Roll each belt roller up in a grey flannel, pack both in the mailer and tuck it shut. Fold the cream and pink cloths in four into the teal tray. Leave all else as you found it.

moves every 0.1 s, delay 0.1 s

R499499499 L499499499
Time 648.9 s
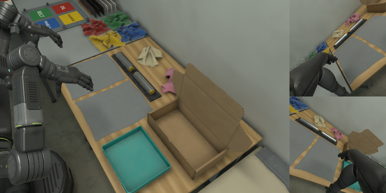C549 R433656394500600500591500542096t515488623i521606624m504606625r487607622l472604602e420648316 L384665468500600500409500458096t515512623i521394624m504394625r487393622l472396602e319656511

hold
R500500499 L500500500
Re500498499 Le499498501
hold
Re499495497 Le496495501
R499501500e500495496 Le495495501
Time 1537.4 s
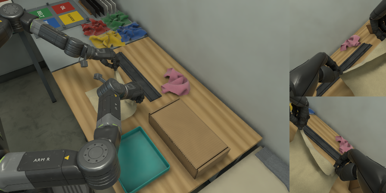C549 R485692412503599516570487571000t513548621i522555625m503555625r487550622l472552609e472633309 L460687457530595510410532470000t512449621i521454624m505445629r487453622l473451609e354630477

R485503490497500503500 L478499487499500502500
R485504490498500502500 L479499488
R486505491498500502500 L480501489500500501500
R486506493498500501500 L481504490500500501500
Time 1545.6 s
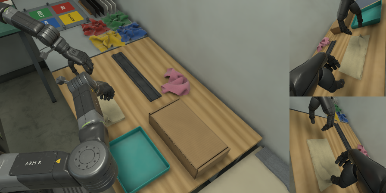C549 R452682401499600496530504595038t515520625i522574625m504573625r487574622l472576609e471625304 L426683444503600499402503520038t514480624i522427625m504427625r487426622l473424609e329619479

hold
L499499499
R500499499
R500499500500499500500
R497500502500497500500 L502500500500502500500
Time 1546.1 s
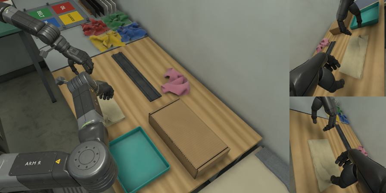C549 R452682401499600496529504596038t515520625i522574625m504573625r487574622l472576609e471625304 L425683444503600499402503520038t514480624i522427625m504427625r487426622l473424609e329619479

R494502504501494500500 L506501501500505500500
R491504506501490500500 L509503502500508500500
R490505507501488500500 L511504503500510499500
R488506509501486500500 L512504504500511499500
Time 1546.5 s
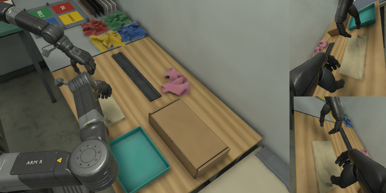C549 R449684404499600497516503599038t515520625i522574625m504573625r487574622l472576609e471627306 L429685445503600498405504531038t514480624i522427625m504427625r487426622l473424609e333621479

R487506510502485500500 L513504504500512499500e514504500
R486507512502484500500 L514505503500513499500e517507500
R486508512502484500500 L514506503500513499500
R486508512501485500500e500505514 L512507503500513499500
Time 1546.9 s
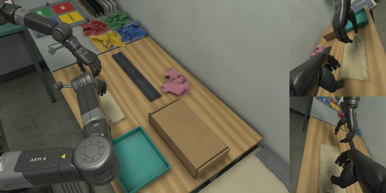C549 R444687409500600499494501600038t515520625i522574625m504573625r487574622l472576609e472630311 L435687447504600497412505547038t514480624i522427625m504427625r487426622l473424609e339625480

R486508513501485500500 L511507502500513499500
R485508515502485500500 L510508499500514499500
R485510516502485501500 L510509497500514499500
R485511518501484501500 L510511495500515499500
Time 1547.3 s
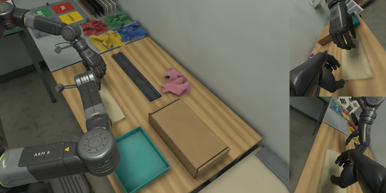C549 R438691415500600501472499596038t515520625i522574625m504573625r487574622l472576609e471634319 L439691448504600496423506564038t514480624i522427625m504427625r487426622l473424609e345631479

R484512520501483501500 L511512494500517499500
R484513520502484501500 L510513493499516499500
R485513519502486500500 L509513493499514499500
R487512517502489500500e494512521 L507512493500511500500
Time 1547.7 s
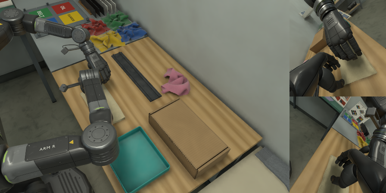C549 R432697424498600502451498587038t515520625i522574625m504573625r487574622l472576609e469641329 L444697445505600494440508579038t514480624i522427625m504427625r487426622l473424609e354638478

R489511514501493500500 L506511493500508500500e515507495
R492511510 L504511494e511505496
R494511507500499500500 L502511496
R496509505 L501509497
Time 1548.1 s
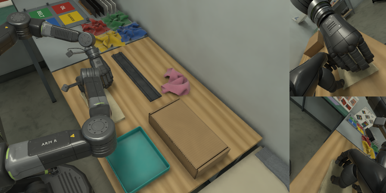C549 R428702430498600502445497584038t515520625i522574625m504573625r487574622l472576609e467644336 L446702443504600493446508583038t514480624i522427625m504427625r487426622l473424609e358640476

R496507503 L500506498
L500503498
hold
hold
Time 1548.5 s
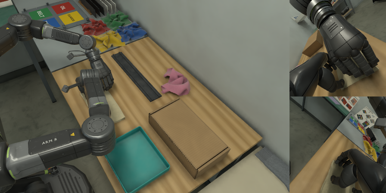C549 R427704431498600502445497584038t515520625i522574625m504573625r487574622l472576609e466646337 L446704443504600493445508583038t514480624i522427625m504427625r487426622l473424609e359641476

hold
R500501500 L500500500501500500500
R500503501 L500501501502500501500
R499504501 L500503500
R499504500 L500503500502500501500
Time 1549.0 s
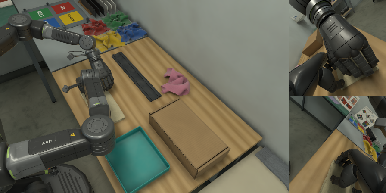C549 R427705431498600502445497584038t515520625i522574625m504573625r487574622l472576609e466646338 L446705444503600495445506584038t514480624i522427625m504427625r487426622l473424609e359641476

R500503500501500499500 L499504499
R500502499 L499502499
hold
hold
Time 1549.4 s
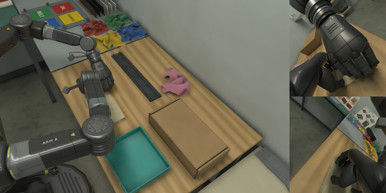C549 R427707432499600503445497584038t515520625i522574625m504573625r487574622l472576609e466647338 L446707444503600496445505584038t514480624i522427625m504427625r487426622l473424609e359642476

L500499499
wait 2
R500500499 L500500498
R500501499 L500501498
R499503499 L500502499
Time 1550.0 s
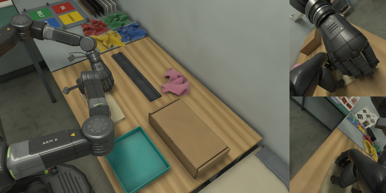C549 R427707432499600503445497584038t515520625i522574625m504573625r487574622l472576609e466647338 L446707444503600496445505584038t514480624i522427625m504427625r487426622l473424609e360642476

R499503499 L500503499t501500501
Rt499500500 L500504499
R500504499
hold
